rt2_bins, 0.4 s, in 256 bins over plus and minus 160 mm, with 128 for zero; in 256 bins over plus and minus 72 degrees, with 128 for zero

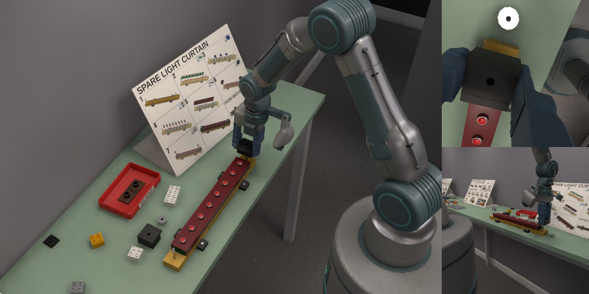R 477 -200 77, 0 0 -100, -100 8 0, 47. Base. Camera 75 899 1276, 30 -64 -71, -91 -42 0

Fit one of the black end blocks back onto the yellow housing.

0 128 128 116 128 128 128 149 128 128 128
